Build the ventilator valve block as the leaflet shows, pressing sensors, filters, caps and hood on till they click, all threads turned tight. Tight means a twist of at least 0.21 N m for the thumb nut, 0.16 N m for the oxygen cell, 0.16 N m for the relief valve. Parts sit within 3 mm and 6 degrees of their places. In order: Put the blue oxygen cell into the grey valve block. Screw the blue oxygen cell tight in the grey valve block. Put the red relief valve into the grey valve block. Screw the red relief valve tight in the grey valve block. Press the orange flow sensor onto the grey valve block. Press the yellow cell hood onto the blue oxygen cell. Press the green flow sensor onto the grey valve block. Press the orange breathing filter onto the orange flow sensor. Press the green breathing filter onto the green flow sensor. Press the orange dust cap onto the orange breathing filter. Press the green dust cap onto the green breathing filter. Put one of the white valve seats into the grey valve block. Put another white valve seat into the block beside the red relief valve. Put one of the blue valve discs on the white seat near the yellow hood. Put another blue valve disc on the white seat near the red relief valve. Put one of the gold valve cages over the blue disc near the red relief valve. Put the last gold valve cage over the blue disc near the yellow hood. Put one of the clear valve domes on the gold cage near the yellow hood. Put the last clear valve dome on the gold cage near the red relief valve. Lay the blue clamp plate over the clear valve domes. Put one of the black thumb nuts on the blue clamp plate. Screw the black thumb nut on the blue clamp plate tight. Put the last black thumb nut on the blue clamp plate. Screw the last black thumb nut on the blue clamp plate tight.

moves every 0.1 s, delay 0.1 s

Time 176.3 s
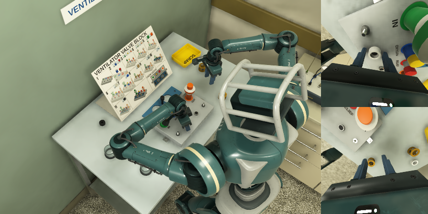C555 R561791495500600499465501594043e636730496 L530815445524597509465500593046e464760389

R509493519500503501500 L496476498
R507503530500505502500 L491469496
R504516538499508503500 L484465492500501499500
R501524543499509504500 L477464486501502498500
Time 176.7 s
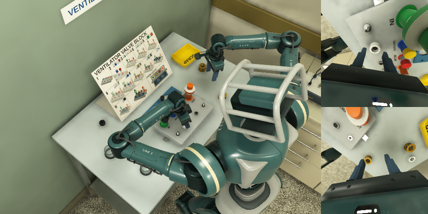C555 R564792506497600499471500596056e640732495 L527803443525597509465500594046e461755386

R503527546499511505500 L469467480501503497500
R508526547499512506500 L464474477501503497500
R514523548500513508500 L459483476501502497500
R519518549500514508500 L456490477501500496500
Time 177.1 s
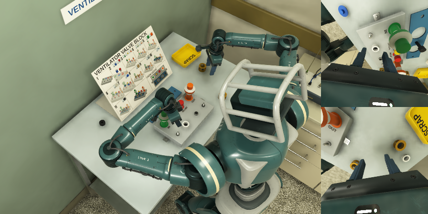C555 R566801523490599498485501599056e641738496 L515792436529595510468499595046e455750368

R520514549500515508500 L453496480501498496500
R517512549501514508500 L451501485500496497500e498497458
R513513546501513507500 L449503491500493498500e500495466
R509514541501511505500 L447503497500490500500
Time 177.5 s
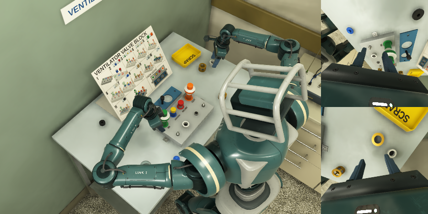C555 R574808546477597502508500600056e642743496 L493791428533593513463500593046e453749349

R504516530501508503500 L447500499499490503500
R501518518501504502500 L448496500496492506500
R500515508501502501500 L453494497496495507500
L461497493497498506500
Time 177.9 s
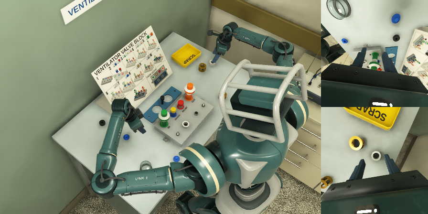C555 R575814555475597504516500599056e638747497 L474790428527595514453500588046e453748346

R500501500 L469501489498499504500
L477503489
L485503492
hold
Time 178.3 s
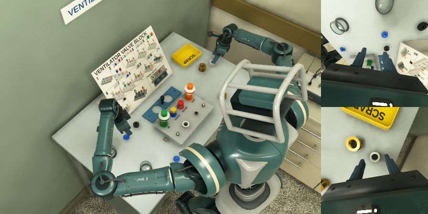C555 R575815555475597505516499599056e638747496 L461790423523597512452500588046e454747343

hold
hold
L500500500
hold
L500500500
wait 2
R498506501499500500500
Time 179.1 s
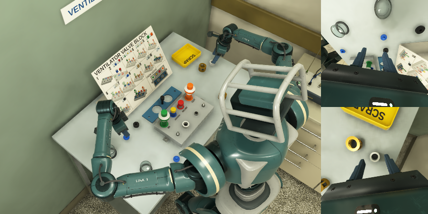C555 R575815555475597505516499599056e638747496 L461790423523597512452500588046e454747343

R496512501
R497517500
R499517500
R500515500e495504501
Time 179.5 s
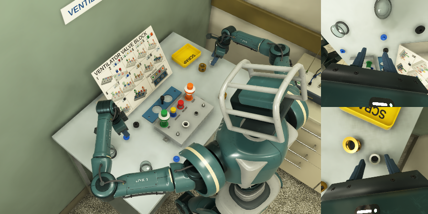C555 R574822555474597504516500599056e635750497 L461790423523597512452500588046e454747343

R500512500
R500507500
hold
hold
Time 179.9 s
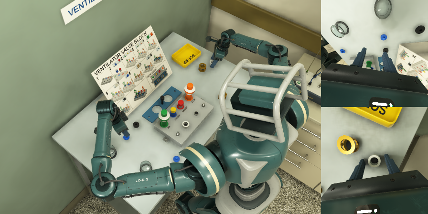C555 R574825555474597504516500599056e634751497 L461790423523597512452500588046e454747343

R500500500500499500473
hold
R500500500500500500500
hold
